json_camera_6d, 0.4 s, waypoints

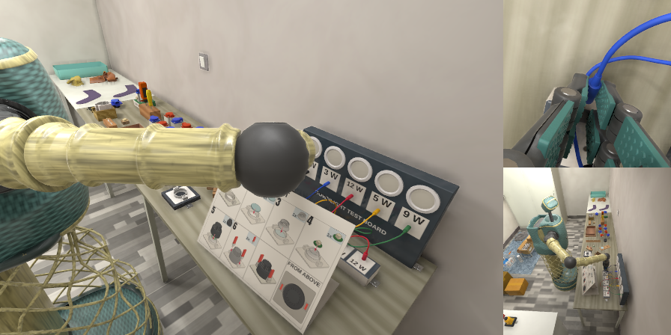R 112 121 987, -4 85 53, 77 -31 56, 11. Base. Camera 685, 4 -85 -53
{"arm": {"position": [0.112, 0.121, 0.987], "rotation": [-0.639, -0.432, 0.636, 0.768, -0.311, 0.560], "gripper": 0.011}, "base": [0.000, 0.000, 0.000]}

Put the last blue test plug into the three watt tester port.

{"arm": {"position": [0.119, 0.125, 0.978], "rotation": [-0.638, -0.432, 0.637, 0.768, -0.311, 0.559], "gripper": 0.000}, "base": [0.000, 0.000, 0.001]}
